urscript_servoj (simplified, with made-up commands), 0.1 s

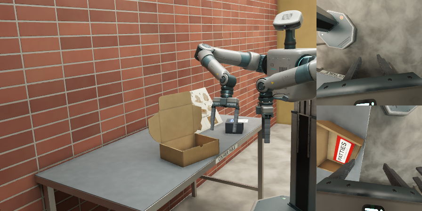R joints 105 4 -115 104 80 -53 64, 565 128 158, 26 23 -94, -65 76 0, 111. L joints 111 62 -124 132 87 -72 41, 442 322 143, 0 0 -100, 45 89 0, 60. Torso joints 728. Base. Camera 1325 1564 624, -27 -94 -20, -96 29 -6
right: servoj([1.8372, 0.0660, -2.0008, 1.8143, 1.3992, -0.9323, 1.1244])
right: rq_move(35)
left: servoj([1.9323, 1.0795, -2.1597, 2.2987, 1.5207, -1.2595, 0.7139])
left: rq_move(136)
set_torso([0.728])
set_base([0.000, 0.000, 0.0000])

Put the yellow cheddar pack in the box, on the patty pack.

right: servoj([1.8525, 0.0738, -1.9974, 1.8432, 1.3941, -0.9477, 1.1785])
set_base([0.000, 0.000, 0.0005])
